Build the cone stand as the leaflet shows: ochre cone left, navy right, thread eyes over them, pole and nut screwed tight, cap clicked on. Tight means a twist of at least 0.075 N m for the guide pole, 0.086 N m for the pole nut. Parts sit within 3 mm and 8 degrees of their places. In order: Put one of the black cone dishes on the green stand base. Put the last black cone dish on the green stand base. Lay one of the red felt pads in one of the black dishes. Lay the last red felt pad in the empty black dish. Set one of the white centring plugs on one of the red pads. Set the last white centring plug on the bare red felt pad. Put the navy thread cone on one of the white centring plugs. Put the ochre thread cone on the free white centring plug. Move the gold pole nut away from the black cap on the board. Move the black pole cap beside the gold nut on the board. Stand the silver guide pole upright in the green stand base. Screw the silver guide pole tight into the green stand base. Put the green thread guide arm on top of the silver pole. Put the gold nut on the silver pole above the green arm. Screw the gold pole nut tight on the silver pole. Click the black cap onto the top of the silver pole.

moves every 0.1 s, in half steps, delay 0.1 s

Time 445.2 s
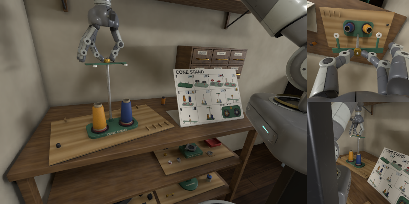C523 R449517405500600501410500457019t500477676i530595676m500519678r470596675e545440381

R500502500500598500500
R500502500500598500500
R500500500500600500500
R500500500500600500500e498496488
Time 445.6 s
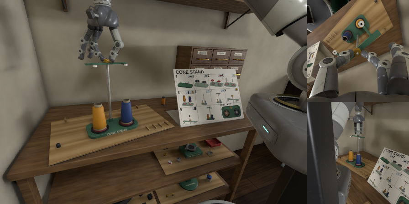C523 R449517406500600500405500531019t500477676i530595676m500519678r470596676e544439378

R502502499501600502500
R502502499501598502500
R499500498500600500500
R499500498500600500500
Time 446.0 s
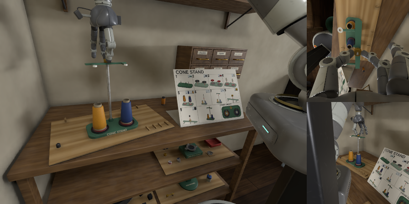C523 R450517406500600500454500589019t500477676i530595676m500520678r470596676e543438375

R500500500500598500500e496496489
R502500499500598500500
R500502500500600500500
R499502498502600499500
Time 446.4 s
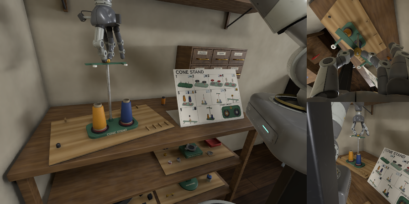C523 R450517406500600500528500596019t500477676i530595676m500520678r470596676e542437371

R500500500500600500500
R500500500500598500500e498498488
R502502499500598500500
R502502499502600499500t500507498i500499500m500488496
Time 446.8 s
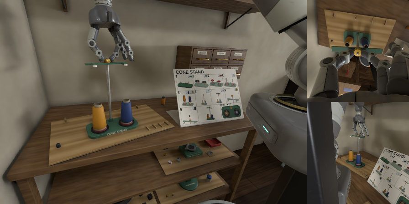C523 R450517405500600500587500549019t500477676i530595676m500520678r470596676e540437368

R499500498502600499500t500503499m500495499
R500502500500598500500t500499500i500501500m500501500
R500502500500568500500t500498500i500501500m500502500
R500500500500528500500t500497500m500503500
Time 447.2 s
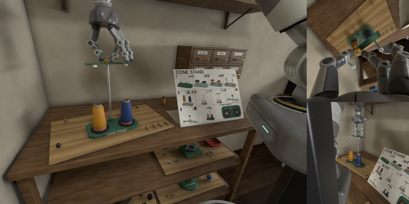C523 R450517405500600500597500476021t500476676i530595676m500520678r470596676e539436364

Rt500496500m500504500
Rt500493500i500513493m500507500r500513493
Rt500495500i500519489r500517491
Rt500497500i500523486r500517490
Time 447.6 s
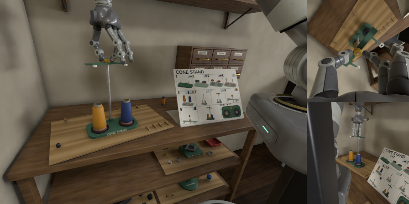C523 R450517405500600500593500463029t500472676i530597675m500525678r470597675e539436363

Ri500516489r500516489
Ri500511491r500513490
Ri500506495r500510492
Ri500504496r500506495
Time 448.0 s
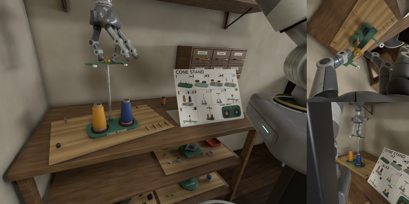C523 R450517405500600500593500464036t500469676i530620661m500529678r470619662e539436363

hold
R500498500500494500500
R500496500500484500500
R500496500500460500500i500503497e505502513
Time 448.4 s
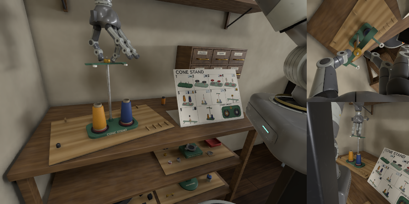C523 R450517405500600500594500466036t500469676i530620661m500529678r470624657e539436363

R500496500500432500500i500503497
R501498502500412500500i500503497
R500500500500404500500i500503497
R500500500500400500500i500506494
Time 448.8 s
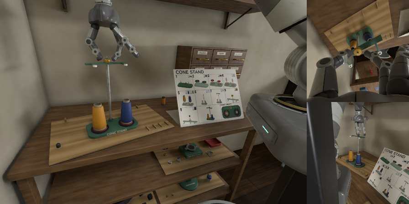C523 R450516405500600500599500512036t500469676i530618662m500529678r470624657e540436366

R500500500500400500500
R501500502500402500500e507504521
R501500502500402500500
R500500500500402500500
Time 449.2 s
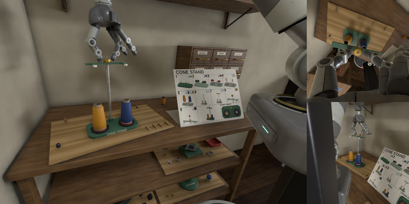C523 R450516405500600500563500578036t500469676i530619662m500529678r470624657e541437369

R499500498500400500500
R500500500499400498500
R498500501499400498500
R498500501500402500500e507506521
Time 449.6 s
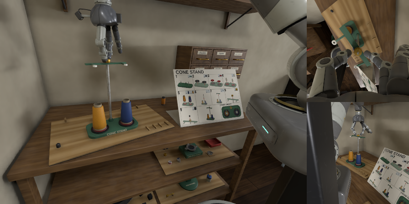C523 R450516405500600500491500600036t500469676i530619662m500529678r470624657e542438372

R500500500500402500500
R502500499500402500500
R499500498498400501500
R499500498500400500500
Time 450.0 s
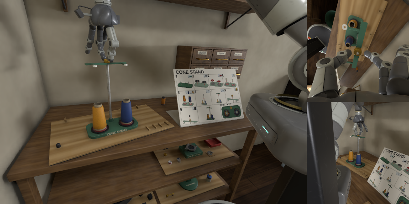C523 R450516406500600501425500566036t500469676i530619662m500529678r470624657e544439376

R501500502500402500500
R500500500499402498500
R499500498500400500500e505508520
R500500500500400500500
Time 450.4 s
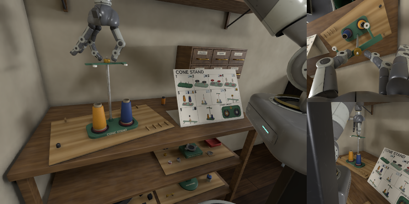C523 R450516405500600500400500495036t500469676i530619662m500529678r470624657e544440379

R503500501500402500500
R499500498500402500500
R499500498500400500500
R502500499500402500500
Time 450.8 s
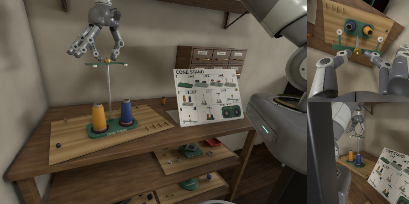C523 R449516405500600500432500427036t500469676i530619662m500529678r470624657e546441382

R502500499500402500500e504508518
R500500500502402499500t500505500m500494500
R501500502500404500500
R500500500500416500500t500505500
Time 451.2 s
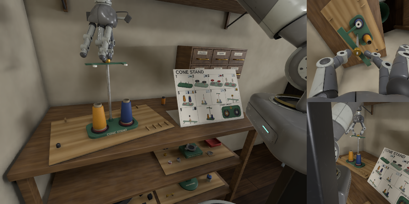C523 R450516405500600500502500400035t500470676i530619662m500528678r470624657e547442386

R500504500500454500500t500505500m500494500
R500506500500488500500t500505500m500494500
R500504500t500505500m500494500
Rt500501500m500499500
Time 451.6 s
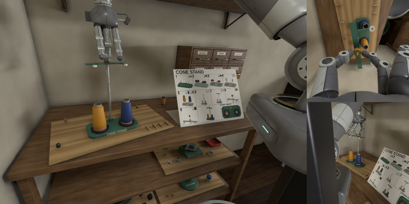C523 R450517405500600500540500408022t500476676i530619662m500521678r470624657e547443387

Rt500503498i500505496m500493497r500498502
Rt500507497i500501499m500488495r500493506
Rt500510497i500496503m500485494
Rt500510497i500492506r500492506
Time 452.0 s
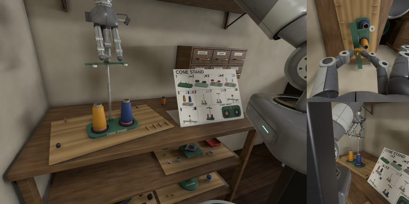C523 R450517405500600500540500408019t500476675i530619662m500519678r470621660e547443387

Ri500493505r500492506
Ri500496503r500492506
Rr500492505
Ri500501499r500492505
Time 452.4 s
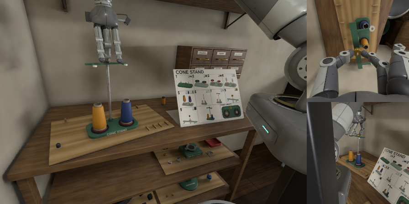C523 R450517405500600500540500408018t500477676i530607671m500519678r470612667e547443387

R500500500500512500500r500492505
R500500500500550500500r500492505
R499500498500586500500i500497502r500492505e497498492
R499500498500598500500i500495503r500494503
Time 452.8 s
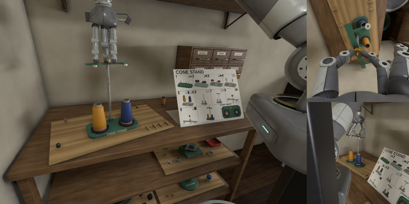C523 R450517405500600500514500401018t500477676i530608670m500519678r470602673e547443386

R500500500500598500500
R500500500500600500500
R500500500500600500500i500498501r500498500
R500500500500600500500e497496492
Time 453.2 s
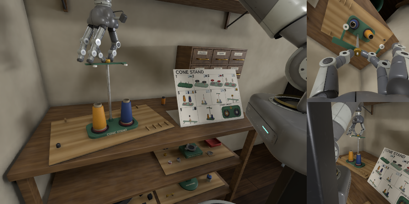C523 R449517405500600500442500419018t500477676i530603673m500519678r470598675e546442383

R500500500500600500500i500498501r500497501
R500500500498600501500
R500500500500598500500
R500500500500598500500
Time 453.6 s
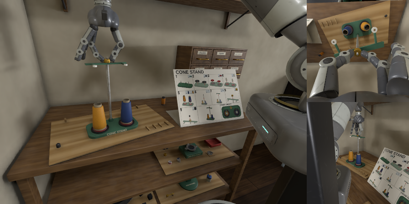C523 R449517405500600500402500482018t500477676i530601674m500519678r470595676e545441381

R500500500500600500500i500498501
R500500500501600502500
R500500500501598502500e499494490
R502500499500600500500
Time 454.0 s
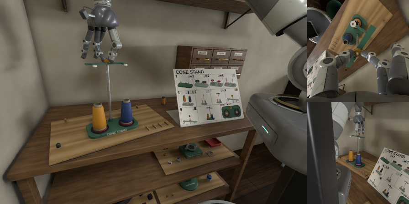C523 R449517406500600501417500556018t500477676i530600674m500519678r470594676e543439377

R500500500500600500500
R500500500500600500500
R502500499500598500500
R502500499500600500500e499494490
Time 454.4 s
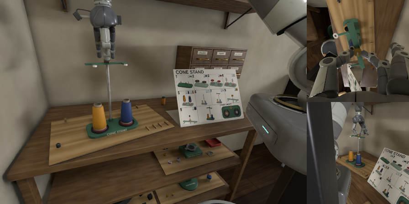C523 R450517406501600500479500598018t500477675i530600675m500519678r470594676e542438374

R499500498501600502500
R500500500501600502500
R502500499500598500500
R502500499500598500500
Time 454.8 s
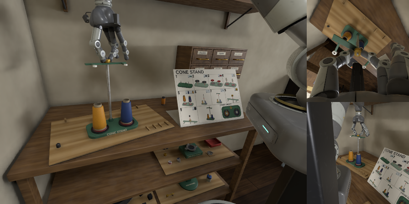C523 R450517406500600500553500585018t500477675i530600675m500519678r470594676e542437371

R499500498500600500500
R499500498502600499500
R500500500502600499500t500507498i500499500m500488496e493500487
R502500499500600500500t500503499m500495498
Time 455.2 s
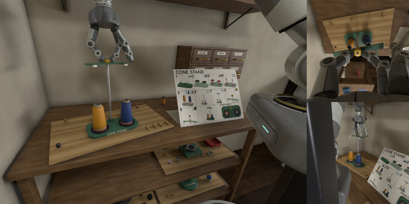C523 R450517405500600500597500524018t500477675i530600675m500519678r470594676e540436366

R502500499500598500500t500499500i500501500m500501500
R499500498500572500500t500498500i500501500m500502500
R499500498500532500500t500497500m500503500
Rt500496500m500504500
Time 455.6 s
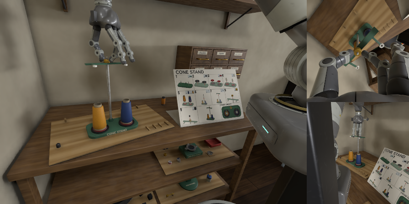C523 R450517405500600500593500464022t500475676i530600675m500521678r470594676e539436364

Rt500493500i500510494m500507500r500513494
Rt500495500i500513492r500520489
Rt500497500i500514491r500520488
R501500502i500512492m500502500r500515489
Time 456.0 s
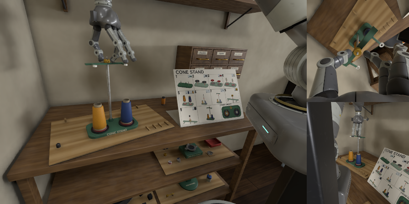C523 R450517405500600500593500463034t500470676i530609669m500527678r470608670e539436363

Ri500510492r500512490
Ri500508493r500509493
Rr500506495
Ri500508493
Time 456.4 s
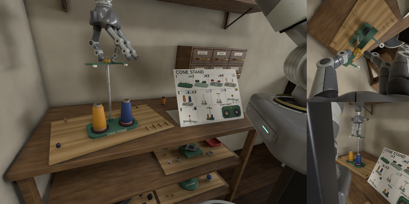C523 R450517405500600500593500464035t500469676i530618663m500528678r470623658e539436363

R500498500500494500500r500501499
R500494500500486500500i500505496
R500494500500462500500i500502498
R500498500500432500500
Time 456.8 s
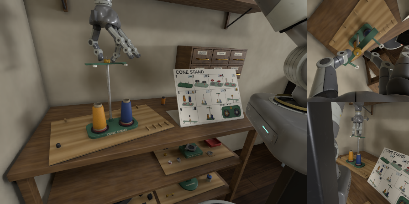C523 R450517405500600500596500472036t500469676i530624658m500528678r470624657e539436364

R500500500500414500500
R501500502500406500500e507502521
R501500502500402500500
R500500500500400500500
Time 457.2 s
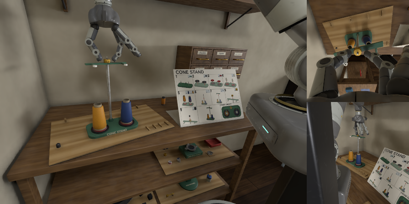C523 R450517405500600500593500538036t500469676i530624657m500528678r470624657e540436367

R499500498500400500500
R500500500500400500500
R500500500499402498500
R498500501499402498500e505508521
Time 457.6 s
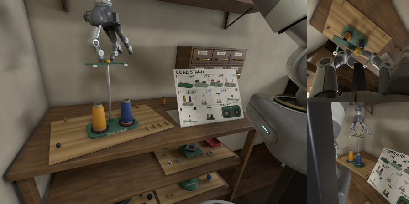C523 R450517406500600500540500592036t500469676i530624657m500528678r470624657e541437370

R497500499498400501500
R501500502498400501500
R501498502500402500500
R497498499500402500500
